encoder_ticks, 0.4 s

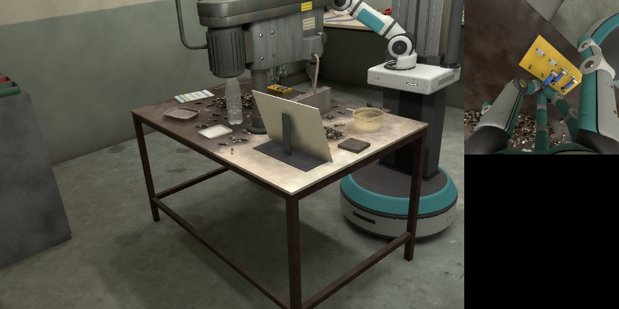R joints 65 46 72 0 62 -135, 344 -593 73, 0 0 -100, 33 94 0, 6, tips 0 -11 146, 89 -28 145, 6 9 147, -6 9 146, -100 -32 140. Torso joints 514. Base. Camera 1956 1125 728, -54 -73 -42, -77 63 -9
2782,2569,2867,2051,2754,506,6,0,-11,146,89,-28,145,6,9,147,-6,9,146,-100,-32,140,514,0,0,2048

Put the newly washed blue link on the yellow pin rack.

2781,2567,2871,2051,2753,507,0,-1,0,139,90,-29,145,0,0,140,0,2,141,-100,-32,140,514,0,0,2048
